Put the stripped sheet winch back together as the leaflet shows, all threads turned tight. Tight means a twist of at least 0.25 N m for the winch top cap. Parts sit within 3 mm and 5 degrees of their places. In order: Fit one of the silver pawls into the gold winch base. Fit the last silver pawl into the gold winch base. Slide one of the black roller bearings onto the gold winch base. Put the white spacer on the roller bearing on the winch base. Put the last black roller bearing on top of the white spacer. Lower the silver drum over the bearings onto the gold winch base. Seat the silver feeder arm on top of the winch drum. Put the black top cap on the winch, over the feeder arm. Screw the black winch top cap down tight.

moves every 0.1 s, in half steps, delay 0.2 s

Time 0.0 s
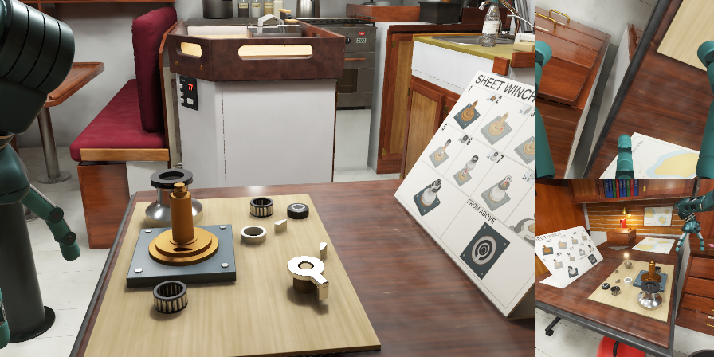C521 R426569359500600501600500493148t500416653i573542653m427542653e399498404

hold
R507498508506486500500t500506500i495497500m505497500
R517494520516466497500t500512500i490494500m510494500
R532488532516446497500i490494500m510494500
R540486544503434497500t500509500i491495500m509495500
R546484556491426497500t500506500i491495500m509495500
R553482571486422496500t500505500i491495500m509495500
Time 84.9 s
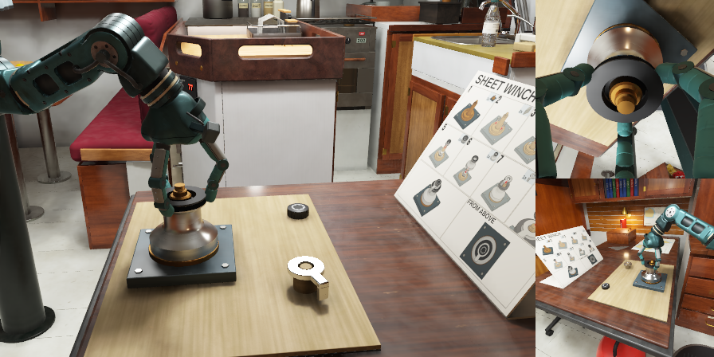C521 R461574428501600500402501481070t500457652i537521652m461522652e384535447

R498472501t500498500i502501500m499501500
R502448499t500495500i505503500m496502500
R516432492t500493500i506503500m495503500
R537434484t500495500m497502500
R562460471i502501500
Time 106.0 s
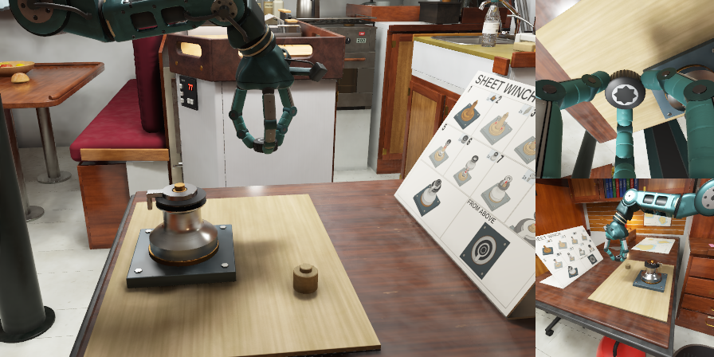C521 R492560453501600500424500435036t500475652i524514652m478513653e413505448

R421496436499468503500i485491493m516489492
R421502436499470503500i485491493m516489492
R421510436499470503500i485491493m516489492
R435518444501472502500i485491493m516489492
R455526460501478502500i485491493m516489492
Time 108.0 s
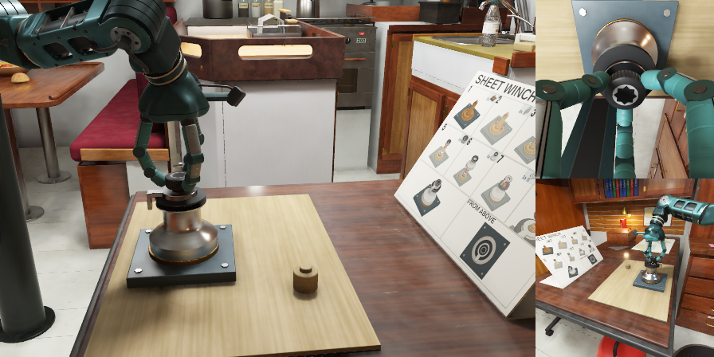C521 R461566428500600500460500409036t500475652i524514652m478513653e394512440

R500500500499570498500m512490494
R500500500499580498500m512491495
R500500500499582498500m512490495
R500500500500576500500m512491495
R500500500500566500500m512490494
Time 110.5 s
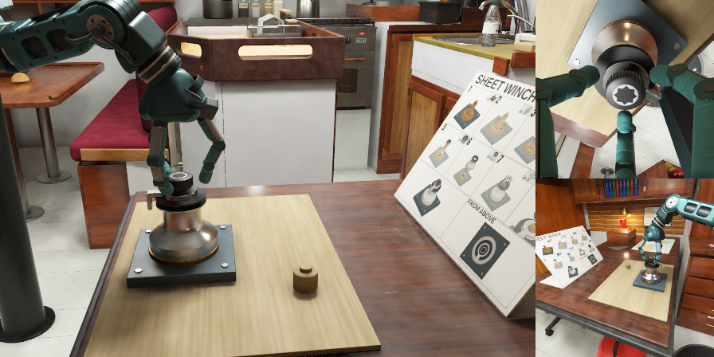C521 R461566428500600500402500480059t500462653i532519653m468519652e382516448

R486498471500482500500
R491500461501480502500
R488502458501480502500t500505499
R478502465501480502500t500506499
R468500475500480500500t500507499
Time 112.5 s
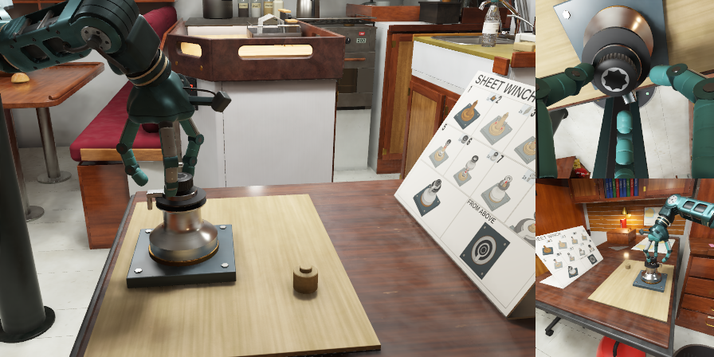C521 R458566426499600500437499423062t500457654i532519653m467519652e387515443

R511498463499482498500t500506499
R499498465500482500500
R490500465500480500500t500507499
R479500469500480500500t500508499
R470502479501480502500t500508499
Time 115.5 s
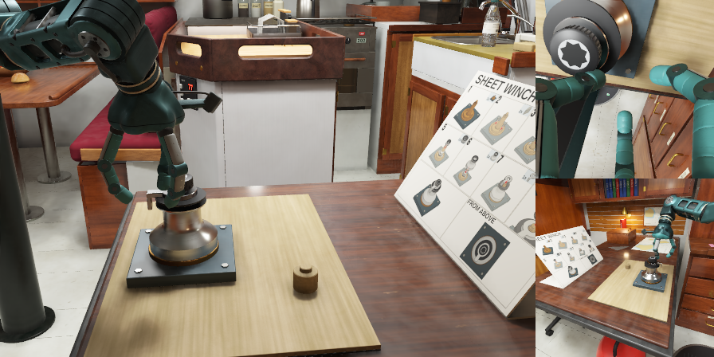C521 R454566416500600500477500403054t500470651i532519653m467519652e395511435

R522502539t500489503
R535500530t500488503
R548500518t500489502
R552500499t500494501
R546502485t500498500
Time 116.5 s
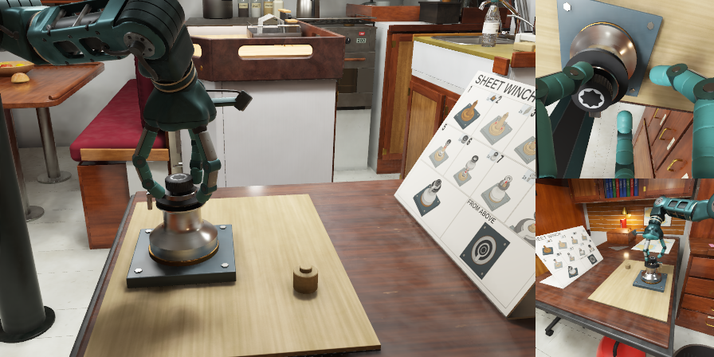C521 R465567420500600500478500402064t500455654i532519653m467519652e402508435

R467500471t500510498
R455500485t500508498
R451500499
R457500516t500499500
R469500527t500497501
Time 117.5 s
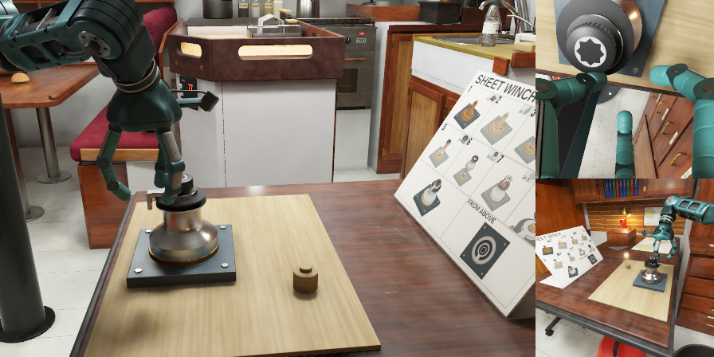C521 R452567419500600500478500402053t500471651i532519653m467519652e393512437

Rt500491502
hold
Rt500495501
Rt500497500
Rt500499500
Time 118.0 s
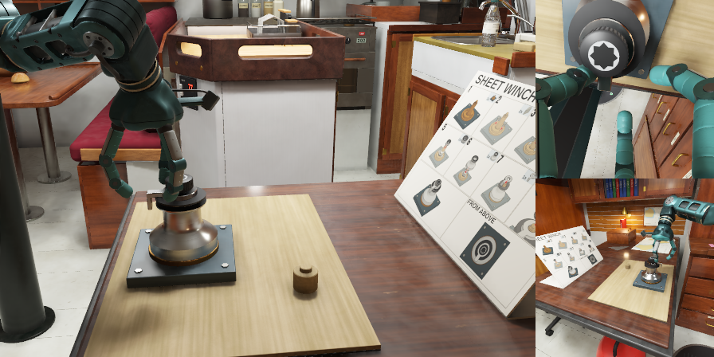C521 R453567421500600500478500402061t500459653i532519653m467519652e393513438

R511500507
R523500518t500501500
R534500520
R542500513t500501499
R544500498t500503499
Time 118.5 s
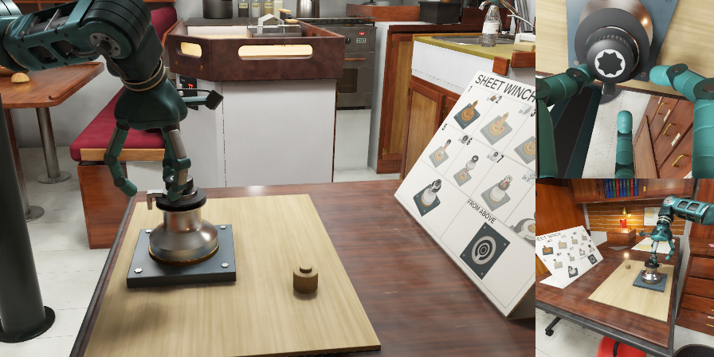C521 R455567423499600500478500402061t500459653i532519653m467519652e393512438

R541500484t500504499
R535498472t500505499
R523498463t500507499
R508498460t500508499
R492500458t500509499
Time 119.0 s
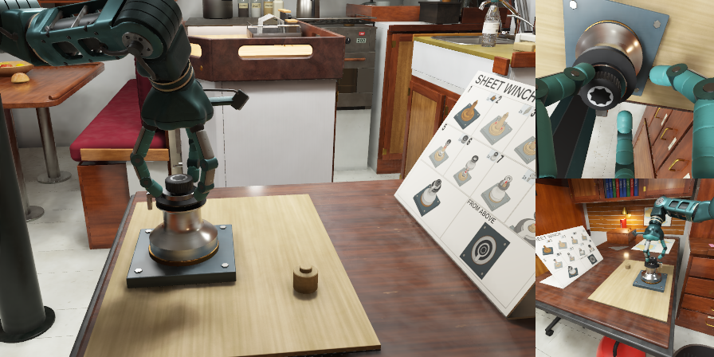C521 R464567422500600500478500402062t500457653i532519653m467519652e401509436

R477500461t500510499
R465500472t500507499
R458500487t500504499
R456500502
R463500515t500498500
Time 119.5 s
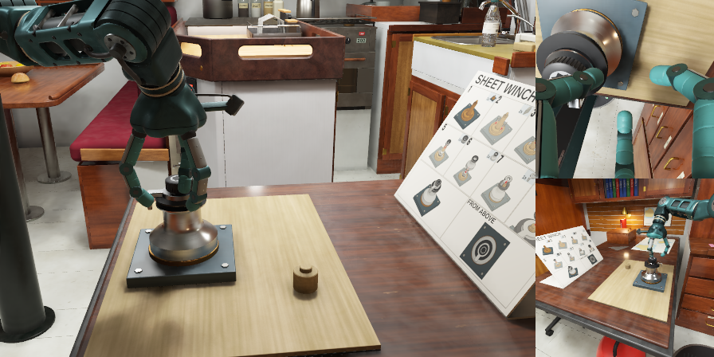C521 R461567413500600500477500403055t500468652i532519653m467519652e401508432

R470500525t500496501
R483502531t500494501
R494502538t500493501
R509502539t500492502
R523502539t500490502
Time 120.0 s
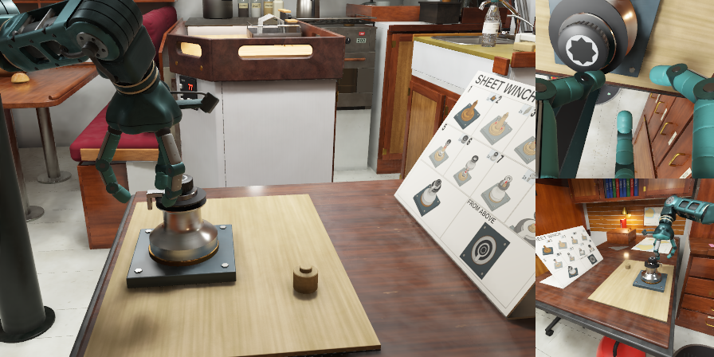C521 R453567417500600500478500403054t500469651i532519653m467519652e394512436

R537500528t500491502
R547500514t500492501
R548500499
R543500483t500501500
R533500472t500503500
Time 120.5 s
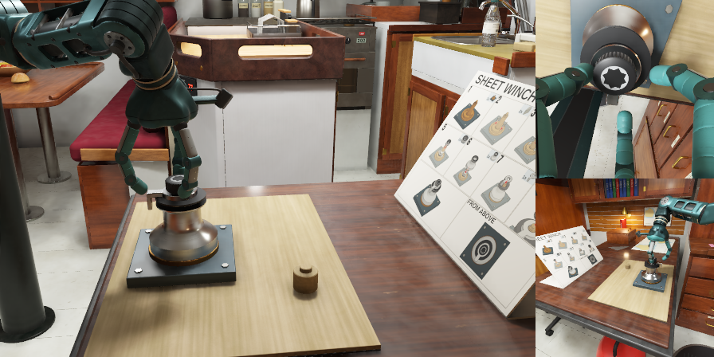C521 R458567425500600500478500402062t500457653i532519653m467519652e396512438

R520500466t500505500
R504500463t500506500
R493500460t500508499
R479500463t500509499
R463500472t500509498
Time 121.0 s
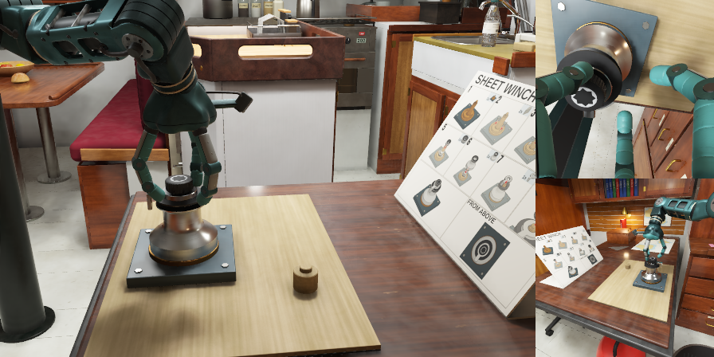C521 R465567418500600500477500403063t500456654i532519653m467519652e403508433

R454500488t500507498
R451500504
R459500516
R469502527t500498501
R484502533t500497501
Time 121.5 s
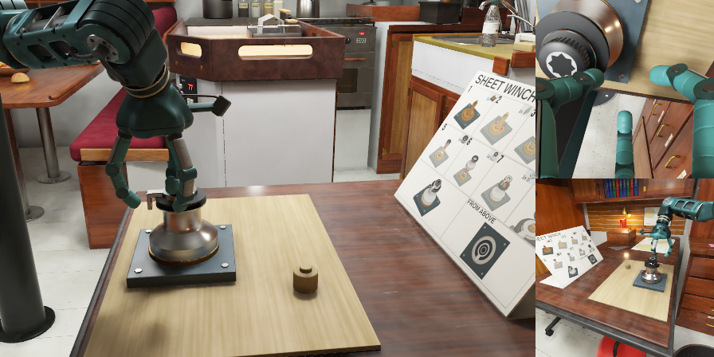C521 R455567414500600500477500403055t500467651i532519653m467519652e396510434

R496502537t500494502
R499500536t500492502
R497500535t500490502
R504500532t500491501
R521502531t500496500
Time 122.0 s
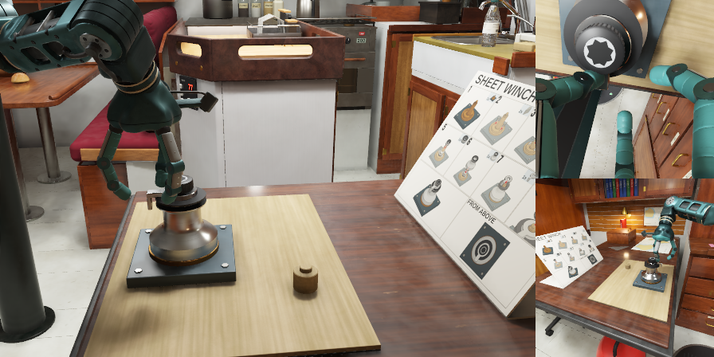C521 R452567421500600500478500402056t500466652i532519653m467519652e392513438

R534500525500492500500t500501500
R539498516500478500500t500503500
R533498510500468500500
R523500507502464499500
R512500504502470499500
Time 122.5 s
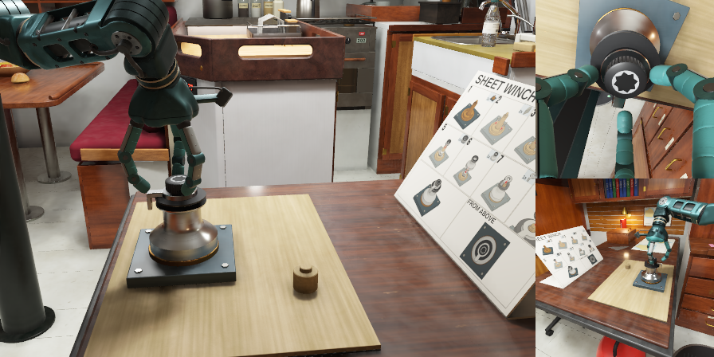C521 R459567427500600499488499401059t500462653i532519653m467519652e396512439

hold
hold
hold
hold
Rt500503500i497498500m502499500
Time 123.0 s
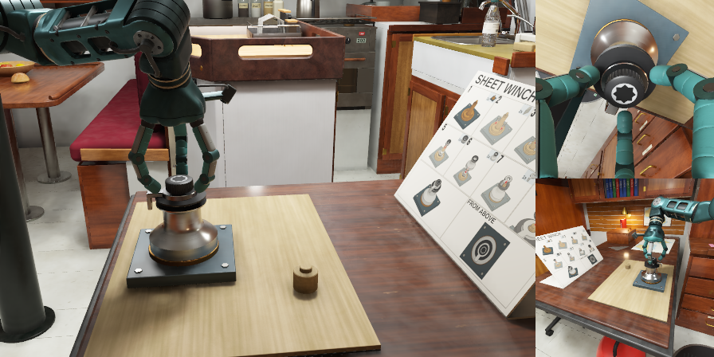C521 R461567428500600500504500400059t500463653i532519653m467519652e401510438

Rt500505500i495497500m504498500
Rt500505500
Rt500505500i495497500m504498500
Rt500505500i495497500m504498500
Rt500505500i495497500m504498500
Rt500505500i495497500m504498500
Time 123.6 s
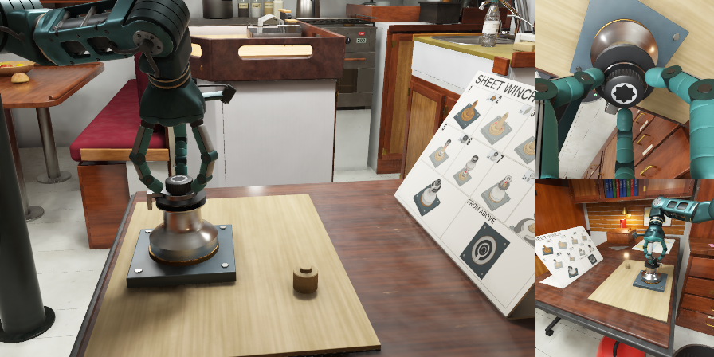C521 R461567428500600500504500400049t500468653i528516653m471517652e401510438

Rt500501500i495497500m504498500
Ri499500499m504498500
Ri500500499m504498500
R500500500m504498500
Rt500511496i487492495m510494496
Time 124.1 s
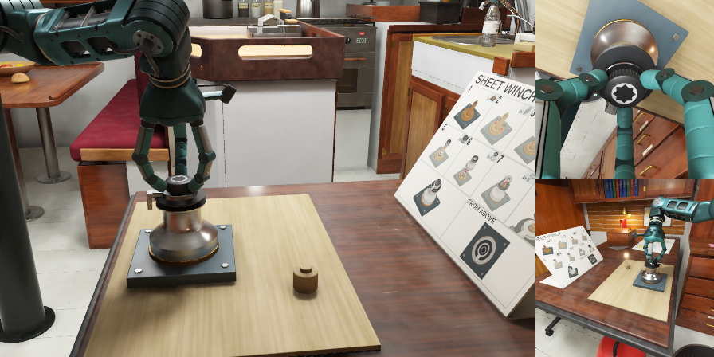C521 R461567428500600500504500400039t500471653i523514653m477514652e401510438

Rt500518493i477487490m518490491
Rt500521491i474485486m522487487
R500500500500502500500
R500500500500514500500i476486487
R503498501498530501500
R503498501498538501500
R501498502500540500500
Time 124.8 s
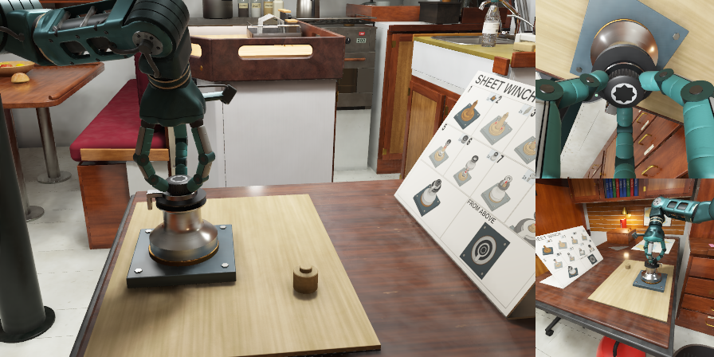C521 R461567428500600500500500400035t500473652i522512652m479512652e401510438

R501498502502540499500t500521491i475485486m523487487
R501498502500540500500t500520492i476486487m522487488
R503498501499538498500t500522490i473484484m525486485
R503498501499538498500t500525488i471482481m528484482
R503498501499538498500t500522490i473484484m525486485
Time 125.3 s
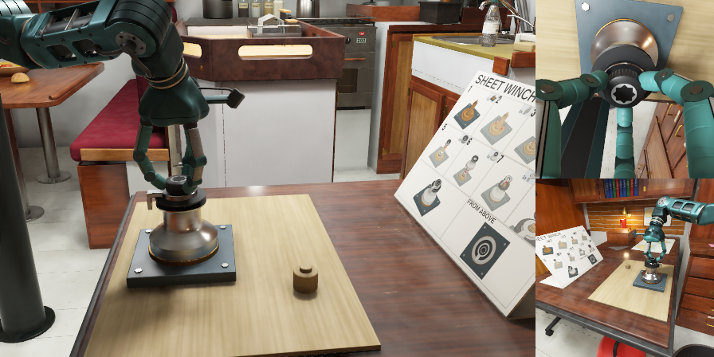C521 R461567428499600500466500406035t500473652i521512652m478512652e395512440

R503498501500540500500t500524489i471483482m528484483
R503498501500540500500t500527487i468481479m531482480
R503498501500538500500
R503498501499538498500
R503498501499538498500
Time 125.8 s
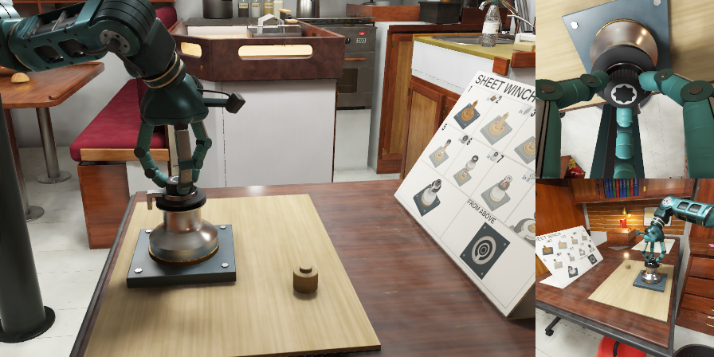C521 R461567428499600500436500423034t500473652i521512652m478512652e390514442

R503498501499540498500
R503498501498540501500
R503498501498538501500
R503498501500538500500
R503498501499538498500
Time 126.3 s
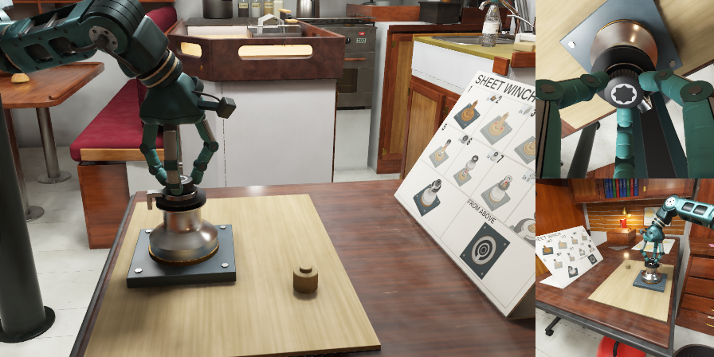C521 R461567428500600500413500450034t500473652i521512652m478512652e385515445

R503498501499540498500
R503496501500540500500
R503498501500538500500
R503498501498538501500
R502496499497538499500
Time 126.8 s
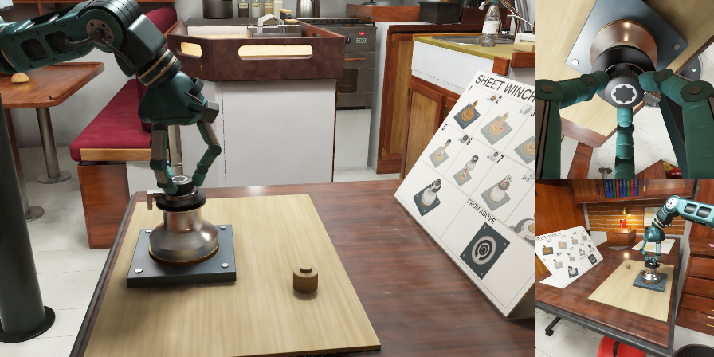C521 R461567428500600500402500482034t500473652i521512652m478512652e382516448

R502496499499528498500
R504496499500516500500
R504498501500508500500
hold
R502496499
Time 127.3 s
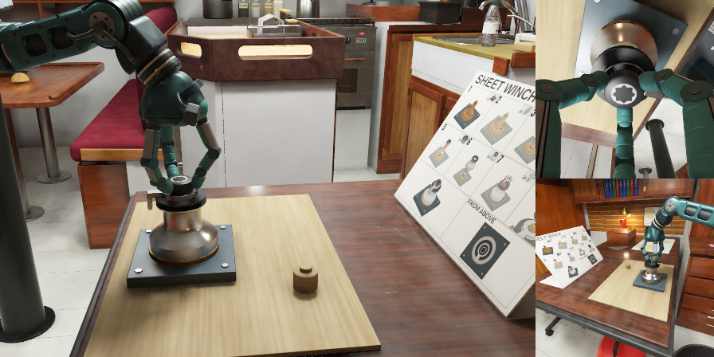C521 R461568428500600500400500509034t500474652i521512652m478513652e380516449

hold
hold
Rt500520491i476485486m524486486
Rt500507497i491495496m509495496
R503494501t500499500i501500500m499500500
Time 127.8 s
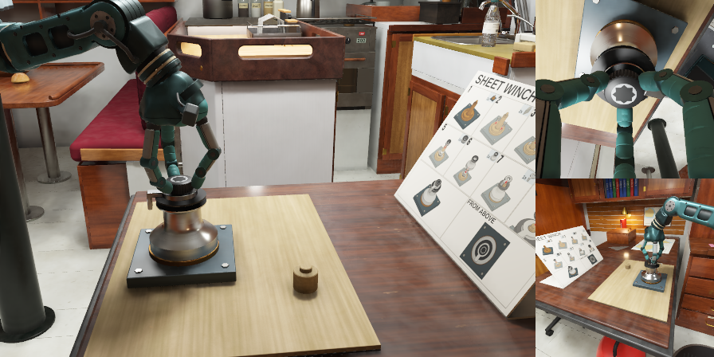C521 R461567428500600500401500510034t500473652i521512652m478513652e380516449

R503496501498494501500t500499500
R502498499498464501500t500498500i501501500m499501500
R499500498499432503500t500498500m499501500
R499502498501414502500t500494500i505503500m495503500
R502502499501410502500t500495500i506504499m494504500
R501502497500410500500
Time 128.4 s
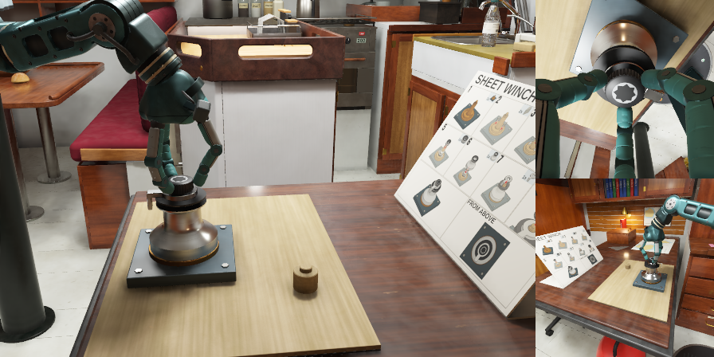C521 R461567428499600499401499486040t500471652i524514653m476514652e382516448

R499500498500410500500i503502500
R500500500501412502500m499500500
R500500500501412502500
R500500500501410502500
R500500500501416502500i499500500
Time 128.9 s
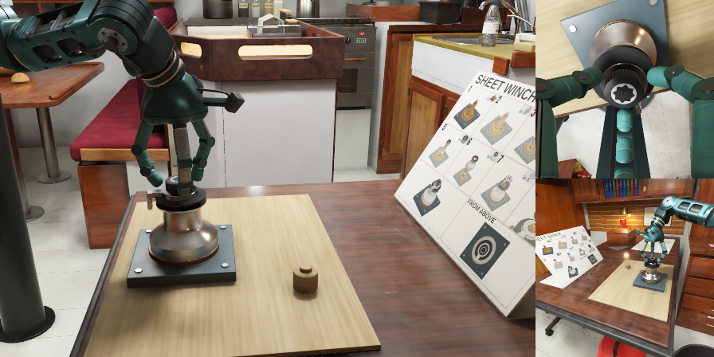C521 R461567428500600499441499419053t500466652i530517652m470517652e391514442

R502500499501446502500
hold
hold
hold
hold
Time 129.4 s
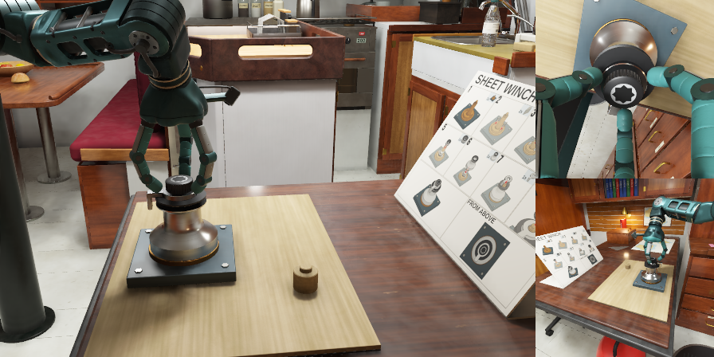C521 R461567428500600499493499400053t500466652i530517653m470517652e400510438

hold
Rt500505500i496497500m504498500
hold
Rt500505500i496497500m504498500
Rt500505500i496497500m504498500
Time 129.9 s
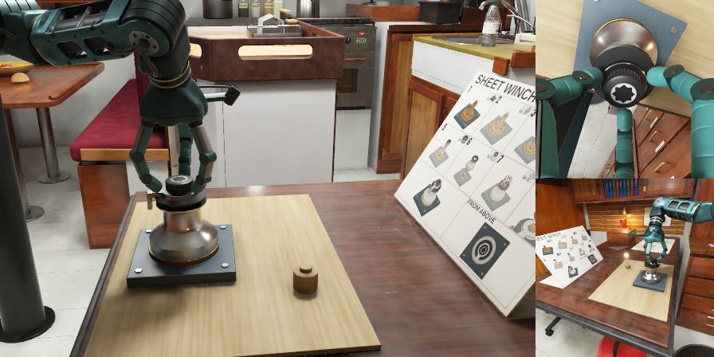C521 R461567428500600499492499400051t500466652i529517653m470517652e400510438

Rt500505500i496497500m504498500
Rt500501500i496497500m504498500
Rt500499500i498499500m504498500
Rt500506498i493496498m506496498
Rt500518493i481489490m518489491
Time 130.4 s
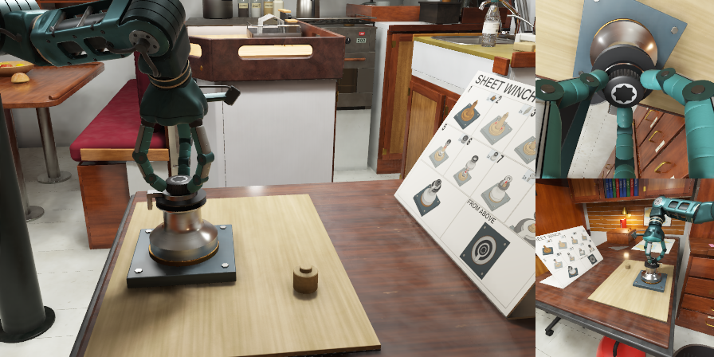C521 R461567428499600499492499400039t500471653i523514653m476514653e400510438

Rt500526488i471483482m528484483
R500498500502508499500
R500498500502522499500t500526487i470482480m530483481
R500498500499532498500t500526487i468481479m531482480
R500498500499534498500i469482479
R500498500500532500500
R499498498500530500500
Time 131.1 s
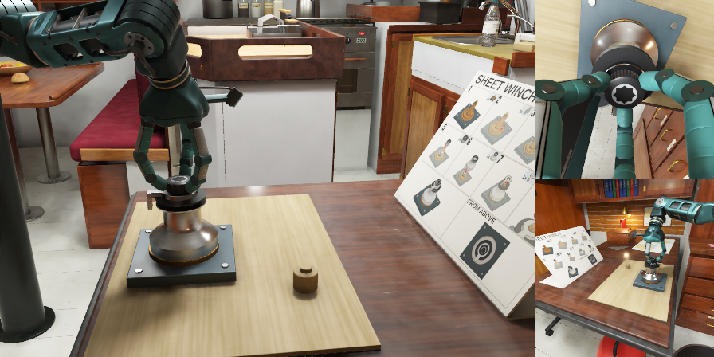C521 R461567428500600500480500402034t500475652i522513652m478513652e398511439

R499498498500530500500
R500498500499530498500
R500496500499530498500
R500498500499532498500
R500498500500528500500
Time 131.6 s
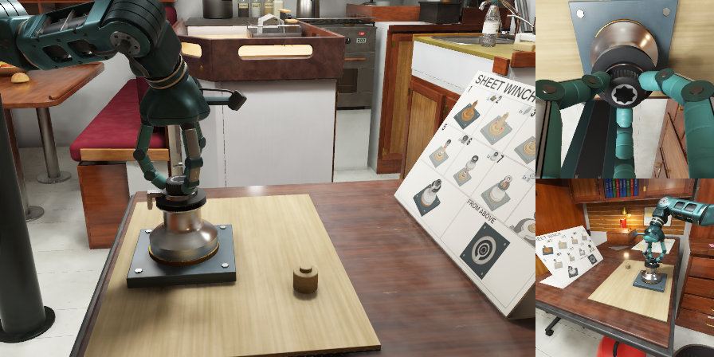C521 R461567428500600500455500411034t500475652i522513652m478513652e393513441

R500496500500520500500
R500498500500514500500
R502498499499512498500
R502498499499512498500
R502498499500512500500i467481479m529484482
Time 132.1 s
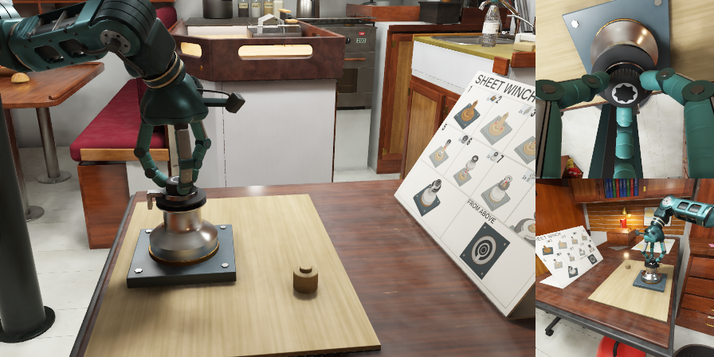C521 R461567428500600500439500421034t500475652i523513652m479512651e390514442

R504498499500514500500
R503498497500514500500
R503496497499512498500
R503498497500512500500
R500500500500498500500
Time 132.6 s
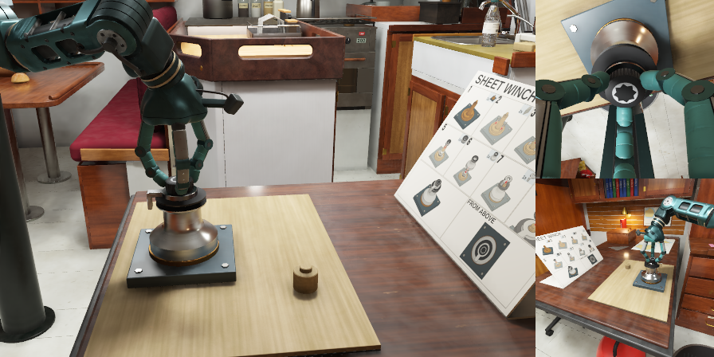C521 R461567428500600500432500426034t500475652i523513652m479512651e389514443

Ri468480478m528484482
Ri468480479
R502500499i468480479
Ri468480479
Rt500519492i476485487m520489489
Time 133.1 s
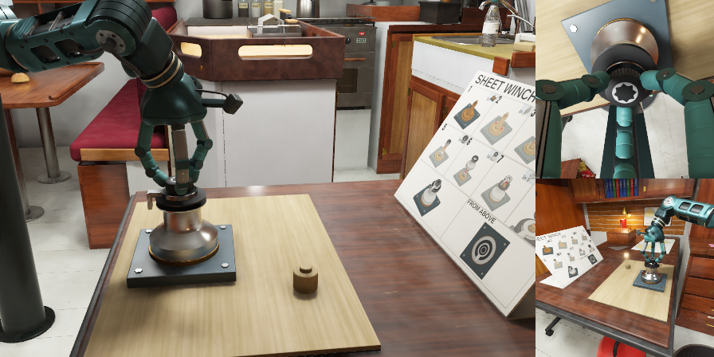C521 R461567428500600500433500426034t500475652i523513652m480512651e389514443

Rt500506498i493495497m506496497
R502498499t500499500i501500500m499500500
Rt500499500
R500492500t500498500i501501500m499501500
R498474501t500498500i501501500m499501500
R494456502t500494500i505503500m495503500
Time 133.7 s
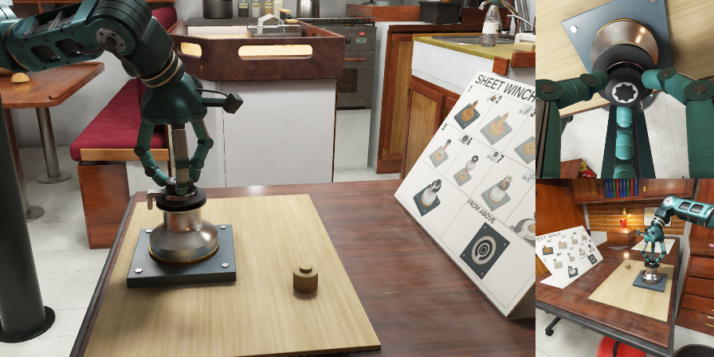C521 R461567428500600500432500427038t500472653i525514653m477513652e389514443

R477444506t500489500i510506500m489506501
R456444513t500487500i512507500m487508501
R438452517
R432462518
R442474515
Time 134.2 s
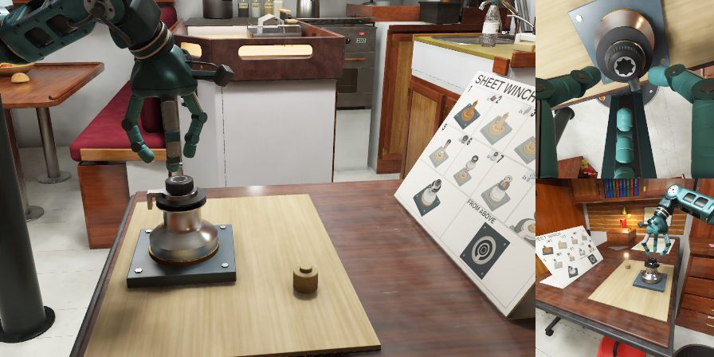C521 R456556430500600500432500427059t500462653i533519653m469518653e386515444

R460484511
R481492506
R494498502
hold
hold
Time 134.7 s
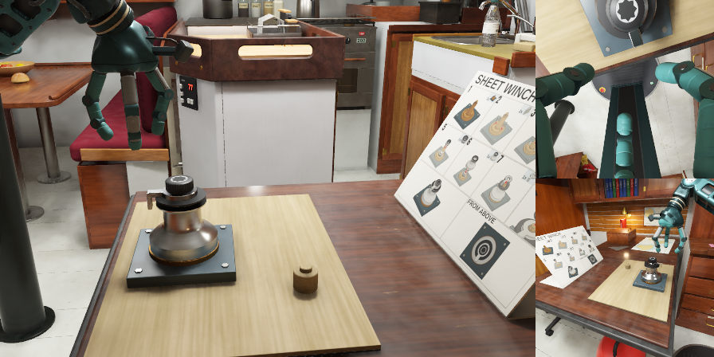C521 R444550433500600500432500427070t500457653i538522653m463521653e377517448

hold
hold
hold
hold
hold
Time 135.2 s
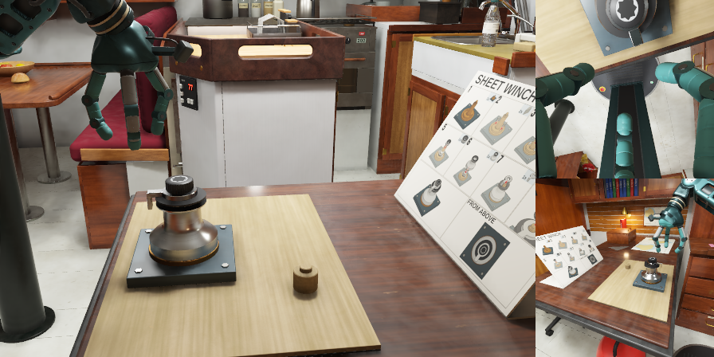C521 R444550433500600500432500427070t500457653i538522653m463521653e377517448

hold
hold
hold
hold
hold
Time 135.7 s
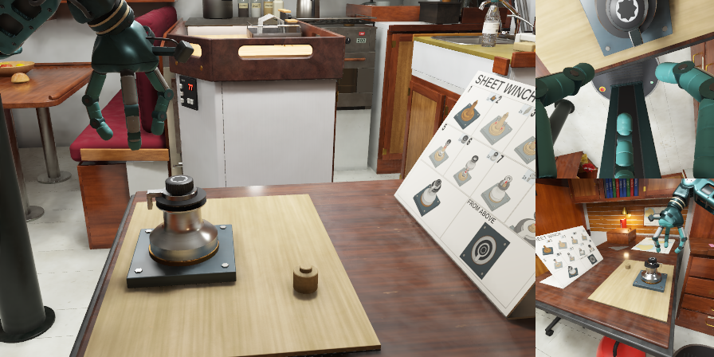C521 R444550433500600500432500427070t500457653i538522653m463521653e377517448

done
